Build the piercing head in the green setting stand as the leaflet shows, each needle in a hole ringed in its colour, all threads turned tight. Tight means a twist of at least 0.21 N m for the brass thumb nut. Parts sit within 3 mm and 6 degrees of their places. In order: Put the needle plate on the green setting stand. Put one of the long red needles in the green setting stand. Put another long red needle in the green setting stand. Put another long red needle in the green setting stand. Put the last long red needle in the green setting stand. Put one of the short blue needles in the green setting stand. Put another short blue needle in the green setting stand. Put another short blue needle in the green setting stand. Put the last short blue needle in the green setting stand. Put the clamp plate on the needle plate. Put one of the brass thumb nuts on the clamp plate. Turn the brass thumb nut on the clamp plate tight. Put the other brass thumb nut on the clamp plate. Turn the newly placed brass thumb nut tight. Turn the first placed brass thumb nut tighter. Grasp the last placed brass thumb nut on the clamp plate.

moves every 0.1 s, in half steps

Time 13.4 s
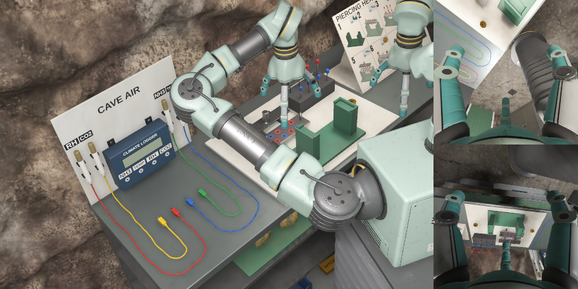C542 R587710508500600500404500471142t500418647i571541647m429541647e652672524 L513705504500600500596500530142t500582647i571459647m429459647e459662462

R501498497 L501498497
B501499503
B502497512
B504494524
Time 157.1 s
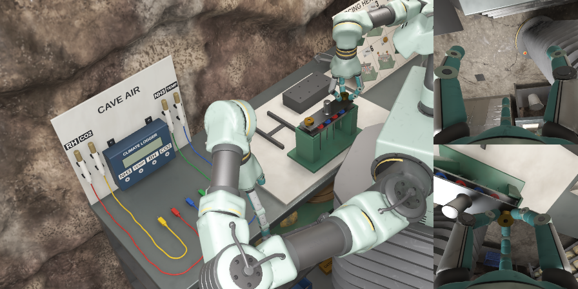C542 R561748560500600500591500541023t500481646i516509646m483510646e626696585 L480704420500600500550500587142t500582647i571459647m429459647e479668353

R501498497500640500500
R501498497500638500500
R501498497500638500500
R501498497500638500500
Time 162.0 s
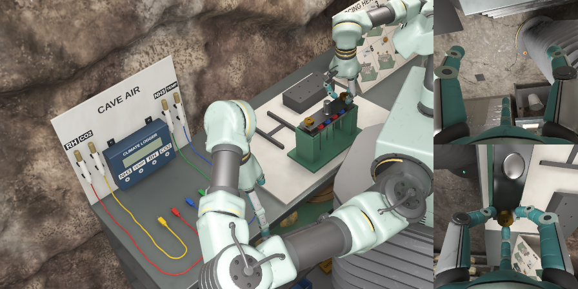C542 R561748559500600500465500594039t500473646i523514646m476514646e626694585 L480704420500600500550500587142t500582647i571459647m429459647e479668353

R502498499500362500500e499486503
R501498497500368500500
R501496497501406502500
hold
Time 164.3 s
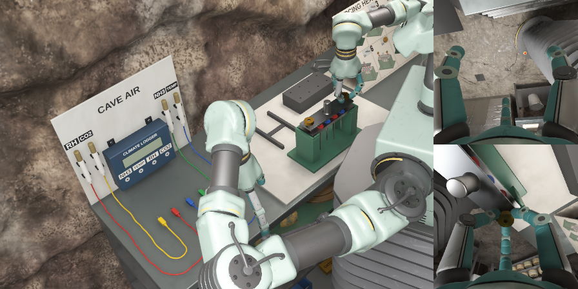C542 R561748559500600500563500578023t500480647i517509646m483511646e626696585 L480704420500600500550500587142t500582647i571459647m429459647e478668353

R502496499501638502500t500512495e498504501
R502496499500638500500t500513494m513490492
R502496499500638500500
R501496497500638500500
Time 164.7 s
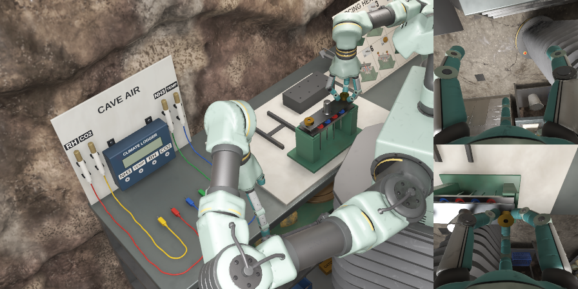C542 R561748560500600500600500506023t500480646i517509646m483510646e626697585 L480704420500600500550500587142t500582647i571459647m429459647e479668353

R501496497500638500500i486493492
R503496497500638500500t500514494i485492492m514489492
R503496497500638500500
R501496497500638500500i484492491m515488491
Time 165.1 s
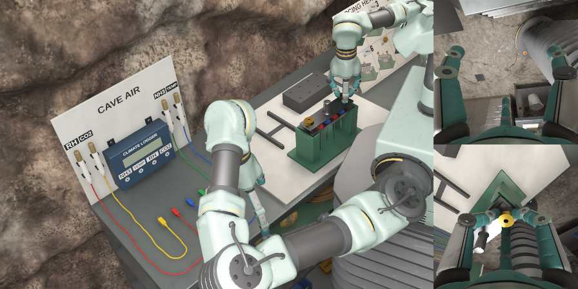C542 R561748560500600500572500431023t500480647i517509646m483510646e626699585 L480704420500600500550500587142t500582647i571459647m429459647e479668353

R501496497500638500500
R501496497500638500500
R501496497500638500500t500516493i481491490m516487490e496508501
R501496497500638500500t500517492i481490489m517487489
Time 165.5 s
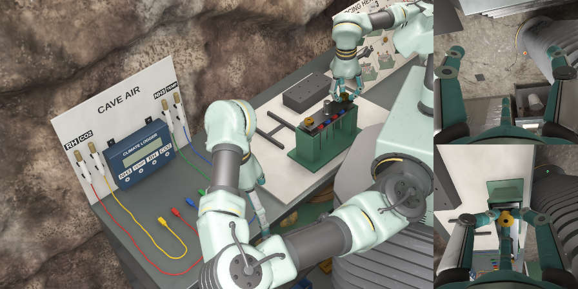C542 R561748560500600500497500400023t500481647i517509646m483510646e625701585 L481704420500600500550500587142t500582647i571459647m429459647e479668353

R501496497501638502500
R499496498501636502500m518487489
R499496498501636502500
R499496498498638501500
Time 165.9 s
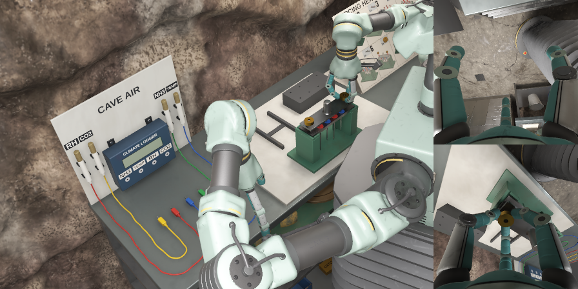C542 R561748560500600500425500434023t500481647i517509646m483510646e625703585 L480704420500600500550500587142t500582647i571459647m429459647e479668353

R499496498498638501500
R499494498498630501500
R501494497500592500500
hold
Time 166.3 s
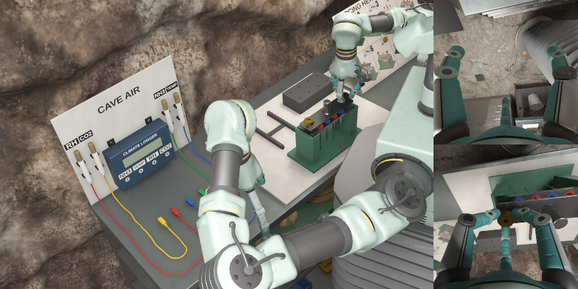C542 R561748559500600500400500504023t500481647i517509646m483509646e624707584 L480704420500600500550500587142t500582647i571459647m429459647e479668353

hold
hold
hold
R501496497500498500500t500508496i490495495m509494495
R501496497500486500500t500499500i500499500m501500500
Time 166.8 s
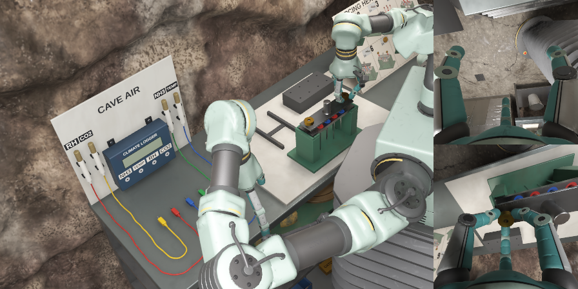C542 R561748559500600500400500509023t500481647i517510646m482510646e624707584 L480704420500600500550500587142t500582647i571459647m429459647e479668353

R501496497500448500500t500498500i501501500m499501500
R502496499501404502500t500498500i502501500m498501500
R502496499501374502500t500497500i503502500m498502500
R504496499500364500500t500494500i506503500m496503500
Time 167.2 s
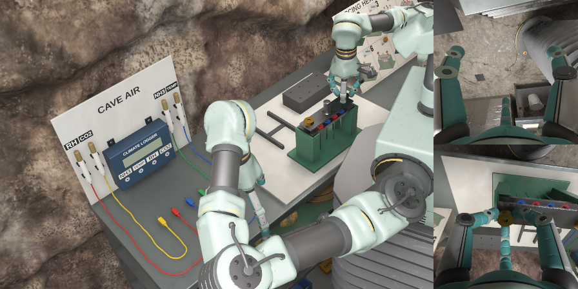C542 R561748560499600500406499465029t500477647i519511646m480511646e625705584 L480704420500600500550500587142t500582647i571459647m429459647e479668353

R501498497502362499500t500495500i506503500
R501498497502362499500i504502500
R502498499502362499500m499501500
R502498499500360500500
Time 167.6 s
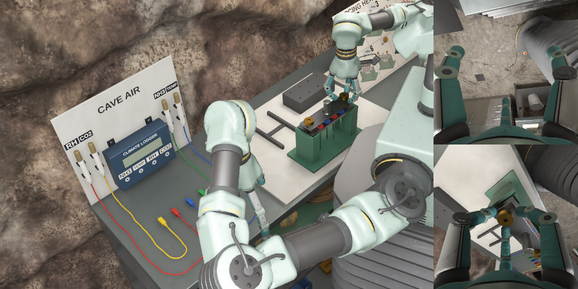C542 R561748559500600500463500407039t500473647i524514646m476513646e625702585 L480704420500600500550500587142t500582647i571459647m429459647e479668353

R504498499500360500500
R502498499500360500500
R503498497500362500500
R501498497500362500500
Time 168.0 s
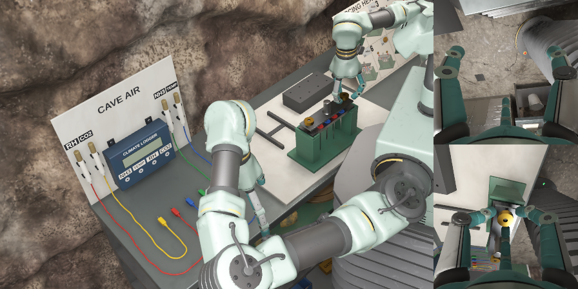C542 R561748559500600500544500410039t500473647i524514647m476513646e626700585 L480704420500600500550500587142t500582647i571459647m429459647e479668353

R501498497500362500500
R502498499500362500500
R502496499501360502500
R502496499501360502500
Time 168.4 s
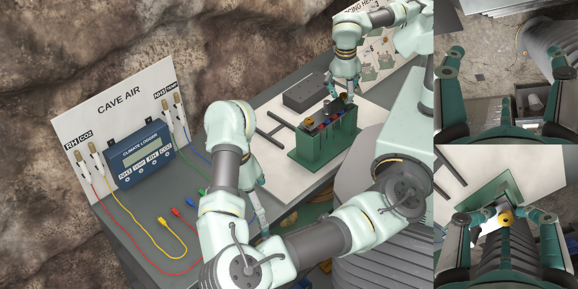C542 R561748559500600500596500473039t500473647i524514647m476513646e626698585 L480704420500600500550500587142t500582647i571459647m429459647e479668353

R502498499503360501500
R502498499502362499500
R501498497502362499500
R501496497500362500500
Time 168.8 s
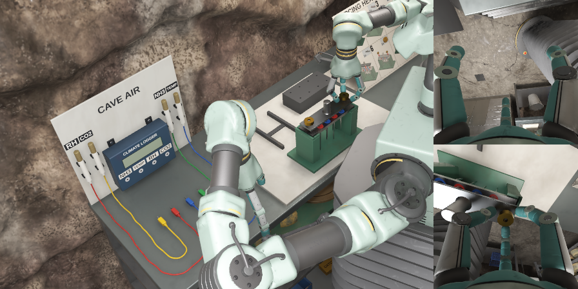C542 R561748560500600500585500553039t500473647i524514647m476513646e626696585 L480704420500600500550500587142t500582647i571459647m429459647e479668353

R501498497500362500500
R502498499500362500500
R502498499500360500500
R502498499500360500500
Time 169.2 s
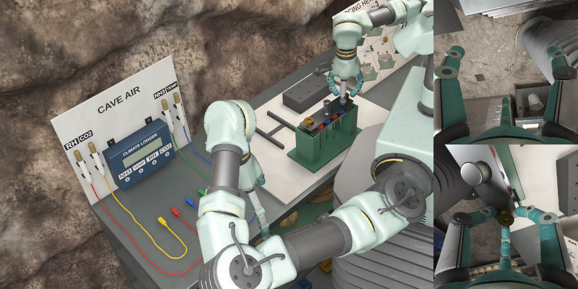C542 R561748559500600500518500598039t500473647i524514647m476513646e626695585 L480704420500600500550500587142t500582647i571459647m429459647e479668353

R502498499500360500500
R502498499502362499500
R501496497502362499500e496486501 Le499500503
R501496497500368500500
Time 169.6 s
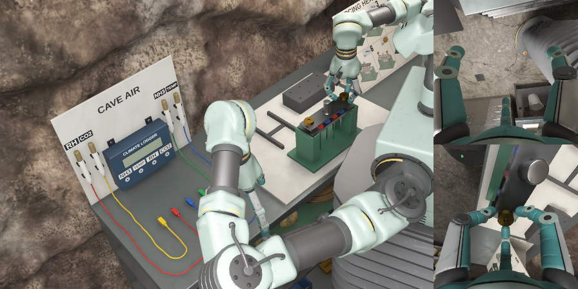C542 R561748560500600500439500579039t500473647i524514647m476513646e626694585 L480704420500600500550500587142t500582647i571459647m429459647e479668353

R501496497500408500500
R502498499500452500500
hold
hold
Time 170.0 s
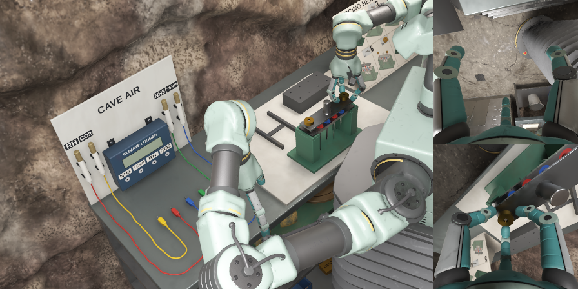C542 R561748560500600500412500548039t500473647i524514647m476513646e626692585 L480704420500600500550500587142t500582647i571459647m429459647e479668353

hold
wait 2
R501498497500504500500t500509500i493496500m507496500
R499500498500508500500t500512500i490494500m510494500
R500500500500514500500t500513500i490494500m510494500
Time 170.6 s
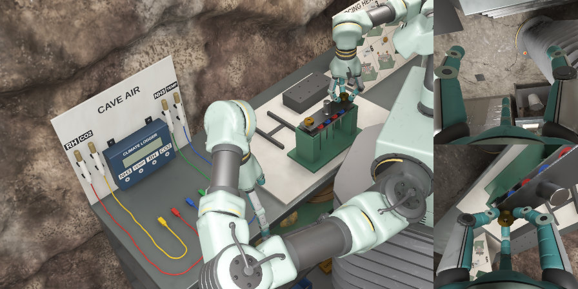C542 R561748559500600500414500550026t500480647i518511647m481510647e626692585 L480704420500600500550500587142t500582647i571459647m429459647e479668353

R500500500500526500500t500503500i490494500m505497500
R502498499500560500500t500507496i494496496m508496495
R502500499500598500500t500513493i486492491m515491491
R502500499500626500500t500518490i480490486m521487486
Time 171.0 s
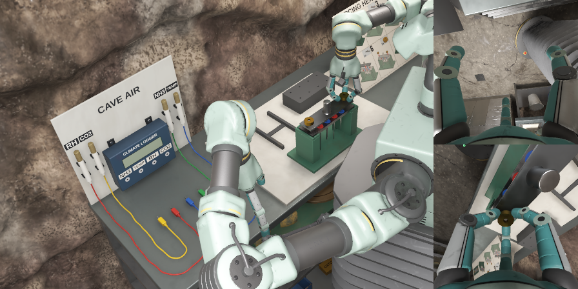C542 R561748560500600500440500580023t500481647i517510647m483511646e626693585 L480704420500600500550500587142t500582647i571459647m429459647e479668353

R502498499501636502500t500512494i486493492m513490492
R501498497501638502500i487493493m512490493
R501496497501638502500t500513494i485492492m514489492
R501496497500638500500t500512495i487493493m512490493
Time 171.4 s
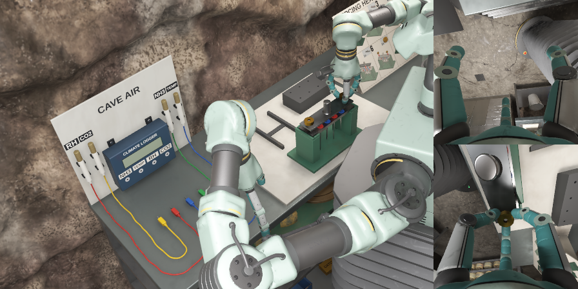C542 R561748560500600500518500598023t500481647i517510646m483511646e626695585 L480704420500600500550500587142t500582647i571459647m429459647e479668353

R502496499500638500500t500513494i485492492m514489492
R502496499500638500500t500512495i487493493m512490493
R501496497500638500500
R501496497501638502500e501504502
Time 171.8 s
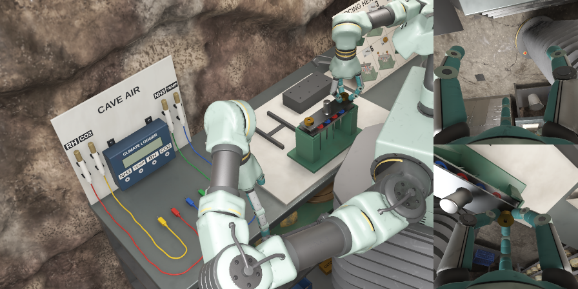C542 R561748560500600500585500553023t500481647i517510646m483510646e626697585 L480704420500600500550500587142t500582647i571459647m429459647e479668353

R501496497501638502500
R501496497500638500500
R501496497500638500500t500513494i486492492m513489492
R501496497500638500500t500512495i487492493m512489493
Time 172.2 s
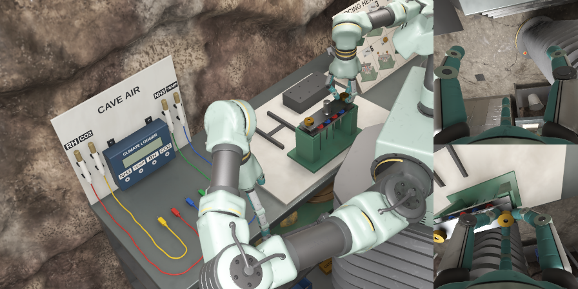C542 R561748560500600500597500474023t500481647i517510646m483510646e626698585 L480704420500600500550500587142t500582647i571459647m429459647e479668353

R501496497500638500500
R501496497500638500500
R501496497500638500500
R499496498500638500500t500513494m513488492
